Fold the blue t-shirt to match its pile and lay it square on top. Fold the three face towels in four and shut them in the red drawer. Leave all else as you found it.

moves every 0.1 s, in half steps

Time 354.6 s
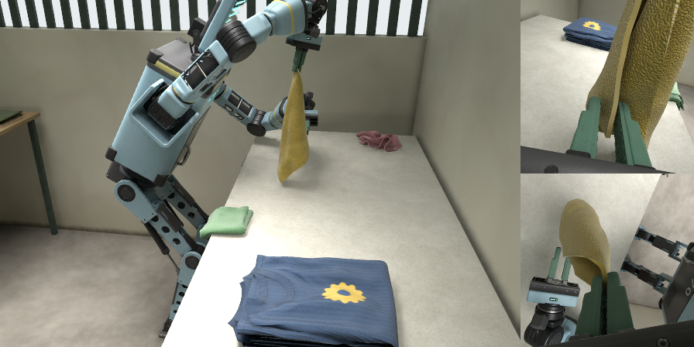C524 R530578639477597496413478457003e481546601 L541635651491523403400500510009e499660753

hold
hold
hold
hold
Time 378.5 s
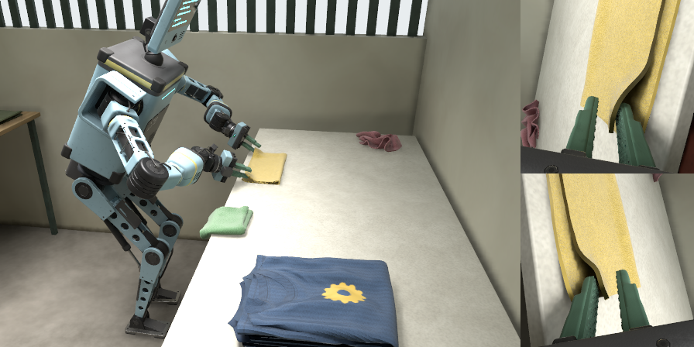C524 R488675644584542535547412494020e416637553 L499674707580545460453588506020e440643803

hold
hold
hold
R493500495 L495500505
R487498490 L487500510
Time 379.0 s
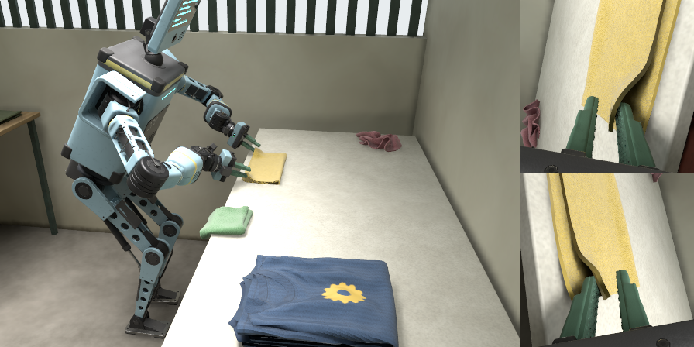C524 R488674644584542535547412494020e415637553 L499674707580545460453588506020e439642804

R478498485 L482498514
R473500481 L478498519
R471500482 L476498519
R473498481 L476500519
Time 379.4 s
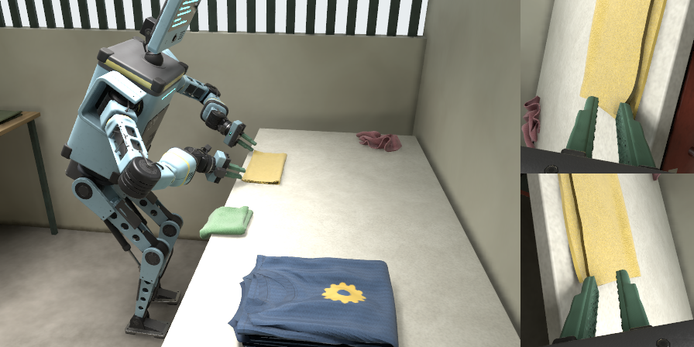C524 R483674640584542535547412494020e410635549 L495674710580545460454588506020e436641807

R478498483 L480500517
R484500488 L485498512
R491500495
hold
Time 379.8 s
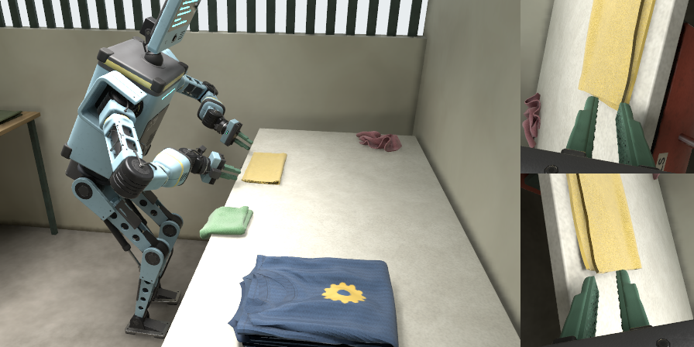C524 R479674637584542535547412494020e406634547 L491673713580545460454588506020e433639810

hold
hold
hold
R501486492502496502500 L504486497500500500540
R502470484506492503500 L507472495500500500540
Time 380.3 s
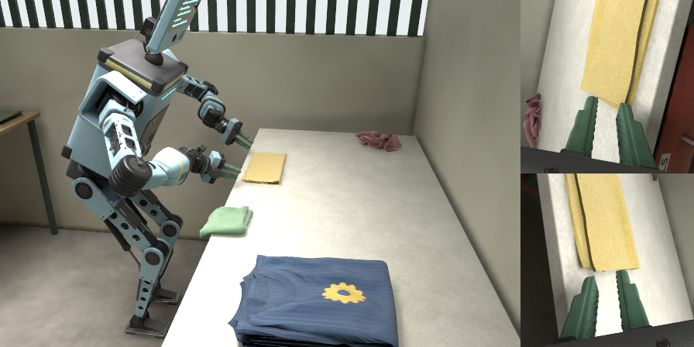C524 R479673637583542536547412494020e405633546 L491672713580545460453588506021e433639810

R502468482506490503500 L509468493500500500540
R500474486506490503500 L509474491498498502531e519490493
R498478488505492505500 L509482491497494508500
R498482488 L507486491495492511500
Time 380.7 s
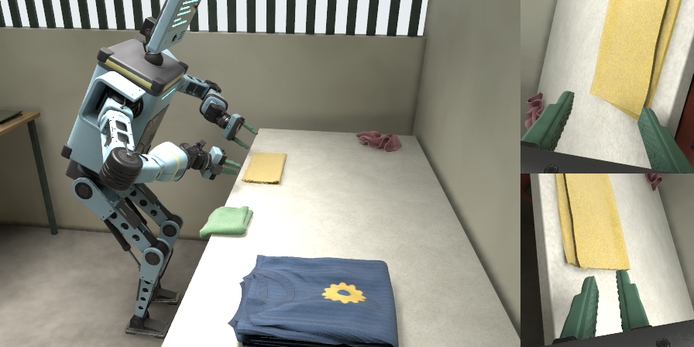C524 R479666633579543544551414493020e400625542 L493666711579547461450587503067e437637808

R498486488503498504500 L507488489494490513500
R498486488503498504500 L506490487494488515500
R498486486503498506500 L508490487494488517500
R498486486503496506500 L508488485494488517500
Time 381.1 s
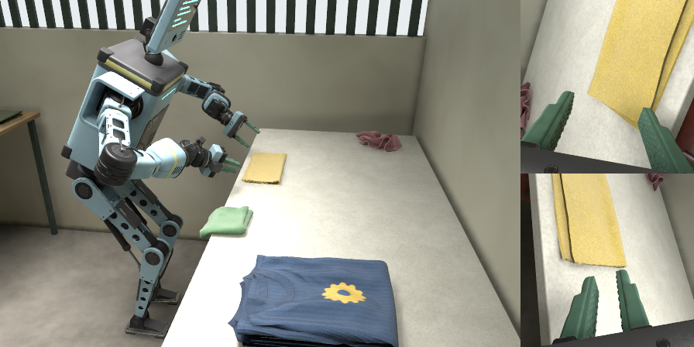C524 R478664630577544545553416492020e398621540 L494664709577553465442581496067e442638804

R498486486503496506500 L506488483492486519500
R498486486503496506500 L506488481492484519500
R498486486503496506500 L505490477491484521500
R496486488505498505500 L507490475491484521500
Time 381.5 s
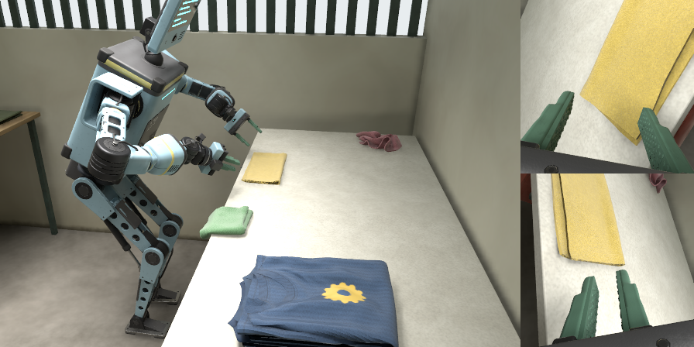C524 R478660627573547549557418492020e394616539 L496662704571564470430569482067e449640796

R496488488505496507500 L507490473491482523500
R496488488503496508500 L504492469491482523500
R498488486503496508500 L504492467489480524500e535502447
R496490486505496507500 L504494465489480526500
